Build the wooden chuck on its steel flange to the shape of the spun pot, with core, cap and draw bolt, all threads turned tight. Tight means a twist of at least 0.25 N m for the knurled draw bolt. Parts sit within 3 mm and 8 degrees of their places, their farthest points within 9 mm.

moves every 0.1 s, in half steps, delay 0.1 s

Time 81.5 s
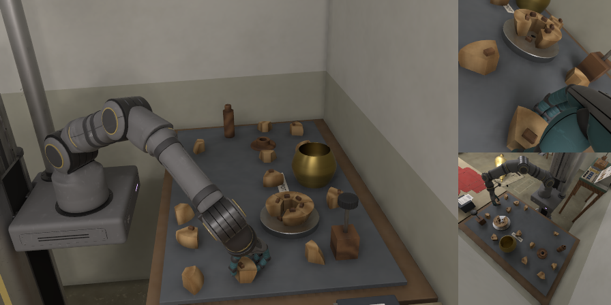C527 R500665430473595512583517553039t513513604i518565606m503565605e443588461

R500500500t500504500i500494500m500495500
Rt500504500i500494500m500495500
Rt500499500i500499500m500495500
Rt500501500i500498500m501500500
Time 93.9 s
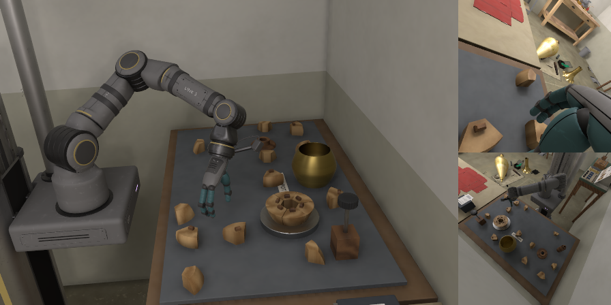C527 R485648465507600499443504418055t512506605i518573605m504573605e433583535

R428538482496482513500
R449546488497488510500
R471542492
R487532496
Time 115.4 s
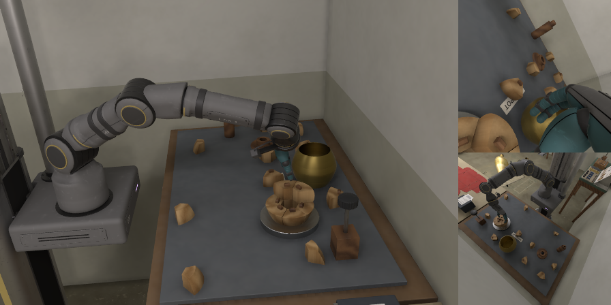C527 R531639490522598503496497600055t512505604i518573605m503573605e448584474

R529498506501542513500
R529500506501546511500
R529500506501546511500
R529498506501546511500
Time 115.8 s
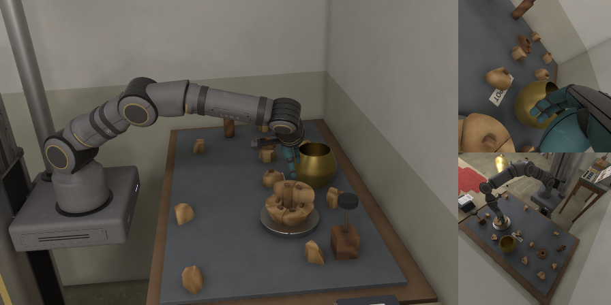C527 R535638490516599499519498598055t512505604i518573605m503573605e449584476

R531498507503546511500
R531498507505546512500
R532500505506544510500
R530500504506544510500
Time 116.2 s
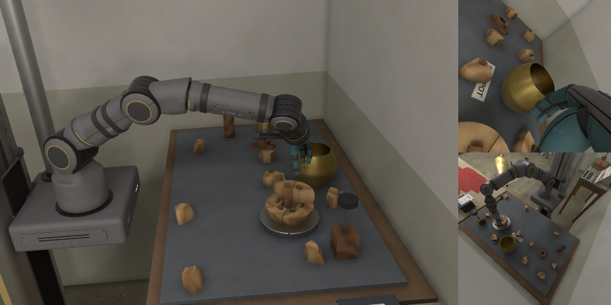C527 R540638492508600497545499589055t512505604i518573605m503573605e450585479

R530500504506544510500
R529498506506546510500
R530498504506546508500
R530500504508546509500
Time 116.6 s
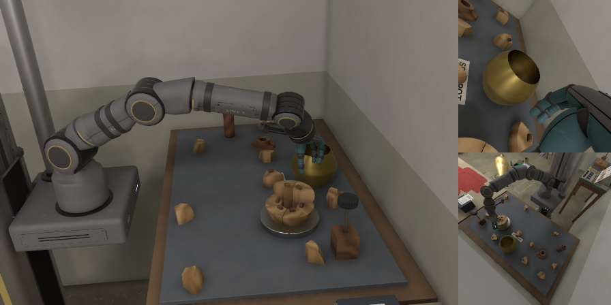C527 R545638492501600499567500574055t512505604i518573605m503573605e452586481

R530500504509544507500
R530500504509544507500
R530498504509544507500
R528498504510546507500
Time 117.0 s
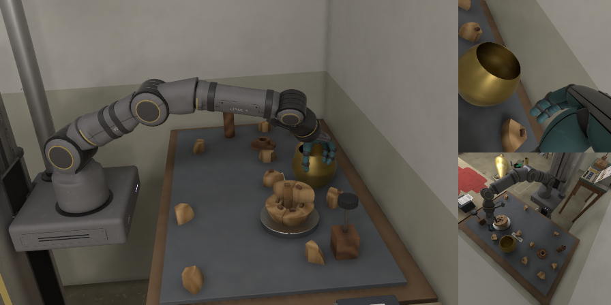C527 R550638494497600504584500554055t512505604i518573605m503573605e453588484

R528500504511546505500
R528500504511546505500
R530504504510546503500
R529510502512546503500
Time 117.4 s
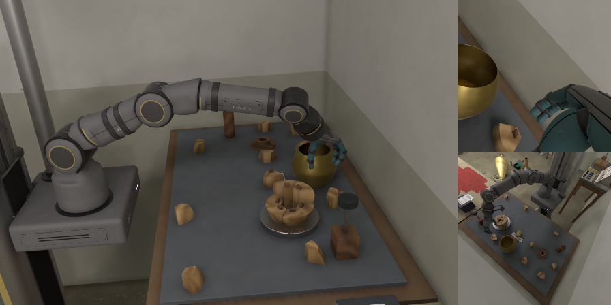C527 R555638495495599511596501530055t512505604i518573605m503573605e455591487

R529522502512544501500
R527538501512544501500
R526556503510540501500
R522568504508536500500
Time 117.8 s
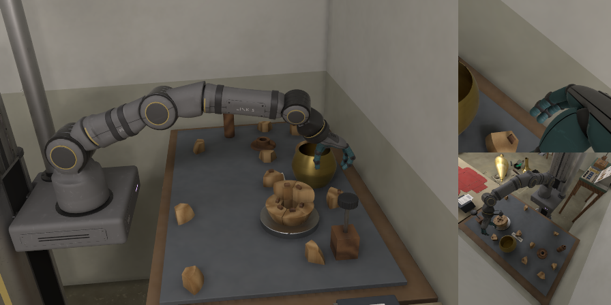C527 R559642495497598519600502504055t512505604i518573605m503573605e457594490

R516572502506528500500
R512566501504520499500
R506548500502512499500
R504532501502506501500
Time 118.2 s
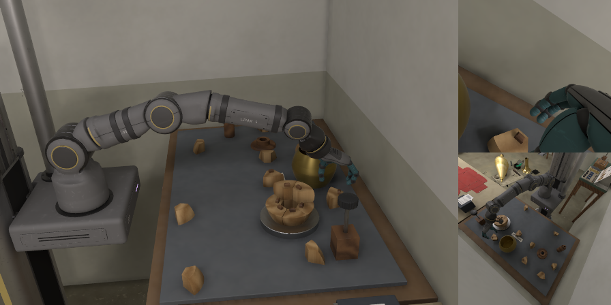C527 R563653496501597524599503485055t512505604i518573605m503573605e458598492

hold
R500506500
hold
R499500498
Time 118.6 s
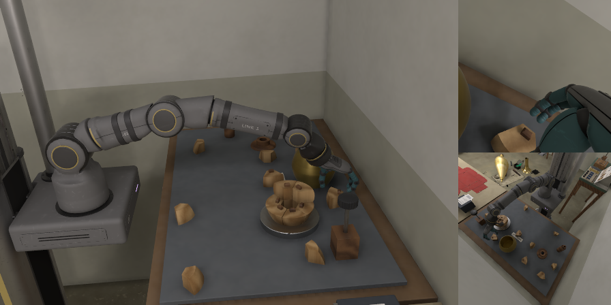C527 R563657496501597524598503483055t512505604i518573605m503573605e459600493

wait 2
R498510499
R498520499501500498500
R498528499
R499528498
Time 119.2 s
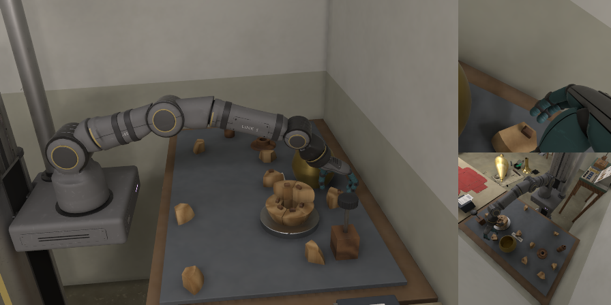C527 R563659496501597524598503483055t512505604i518573605m503573605e459600493

R499526498
R501522498t501503500i500498500m500497500
R500516500t501505500i500495500m500495500
R500510500t500505500m500495500
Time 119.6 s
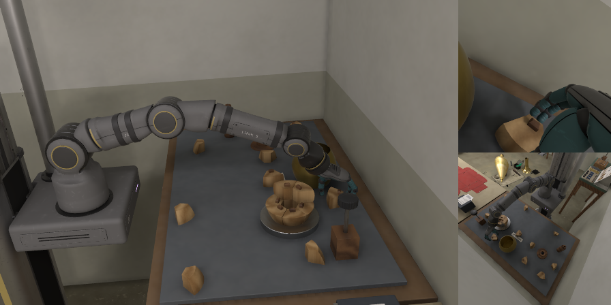C527 R563664496502597525598502483055t512506604i518572605m503573605e459601492

Rt500505500i500495500m500495500
Rt500505500i500495500m500495500
Ri500495500m500495500
Rt500504500i500495500m500495500
